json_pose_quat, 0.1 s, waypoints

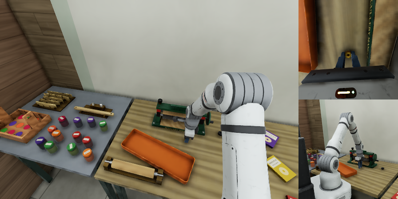R 540 202 21, -1 0 -100, 98 21 -1, 19. Camera 1 188 728, 69 34 -63, 44 -90 0
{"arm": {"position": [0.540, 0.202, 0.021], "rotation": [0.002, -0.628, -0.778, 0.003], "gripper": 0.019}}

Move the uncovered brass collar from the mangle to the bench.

{"arm": {"position": [0.540, 0.202, 0.018], "gripper": 0.010}}
